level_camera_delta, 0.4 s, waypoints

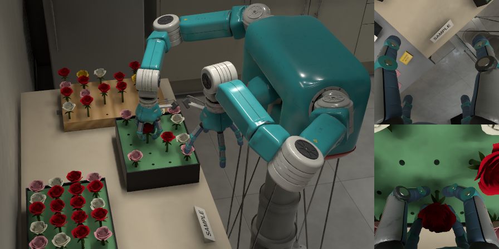R -92 1189 1495, 0 100 -1, -54 -1 -84, 34, tips 0 -22 123, 21 0 123, 0 25 123, -22 0 123. L 101 954 1155, 0 100 0, -26 0 96, 126, tips 0 73 123, 73 0 123, 0 -73 123, -73 0 123. Base. Camera 1259, 2 61 79, 100 -3 0

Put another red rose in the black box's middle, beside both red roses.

R498445503500500500520t500488500i513500500m500508500r488500500 L500500500
